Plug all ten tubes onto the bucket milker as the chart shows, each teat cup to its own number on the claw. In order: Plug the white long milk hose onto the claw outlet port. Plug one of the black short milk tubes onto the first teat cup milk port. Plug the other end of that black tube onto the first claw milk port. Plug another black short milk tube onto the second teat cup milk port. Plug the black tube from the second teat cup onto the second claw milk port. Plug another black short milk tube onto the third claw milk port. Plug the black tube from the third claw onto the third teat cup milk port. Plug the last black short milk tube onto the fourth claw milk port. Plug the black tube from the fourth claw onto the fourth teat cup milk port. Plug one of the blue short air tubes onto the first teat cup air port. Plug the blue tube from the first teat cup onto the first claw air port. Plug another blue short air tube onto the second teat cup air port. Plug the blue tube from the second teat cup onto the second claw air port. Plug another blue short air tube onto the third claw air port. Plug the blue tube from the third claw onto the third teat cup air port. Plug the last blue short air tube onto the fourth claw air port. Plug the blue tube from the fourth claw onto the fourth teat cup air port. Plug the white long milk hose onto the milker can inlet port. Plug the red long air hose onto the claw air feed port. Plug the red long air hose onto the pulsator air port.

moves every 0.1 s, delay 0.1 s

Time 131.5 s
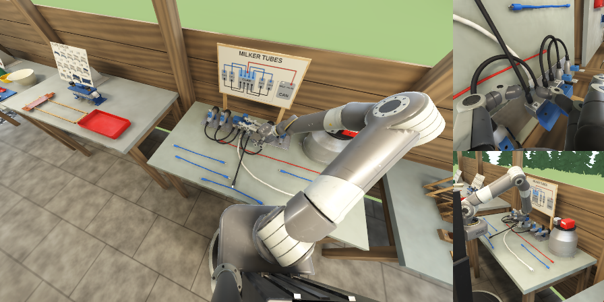C556 R536686396443575532451437560025t500475658i530622659m500523660r470623658e598564311 E502556

R487495473476528497500i500504496
R487498473476531498500
R487500474478532498500
R488501475481531498500
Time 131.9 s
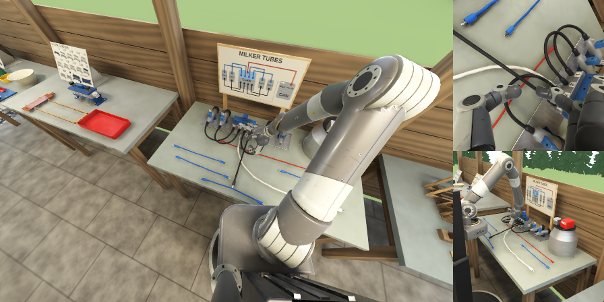C556 R531685384457587524484466593025t500475658i530622659m500523660r470623658e573546311 E502556

R489500476482529497500
R489500477484528497500
R489501479486528497500
R490501480488527496500
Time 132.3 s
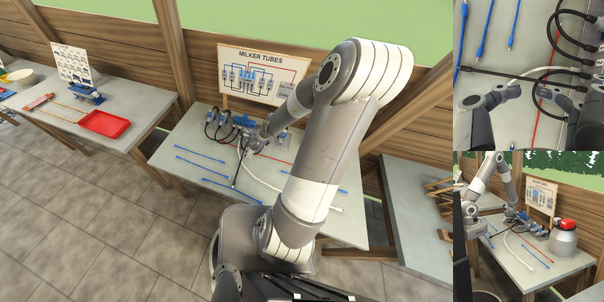C556 R526685374469593518527490596025t500475658i530622659m500523660r470623658e552537309 E502556

R490501480489526496500
R490501480489526496500
R491501480490526495500
R491501481492526494500
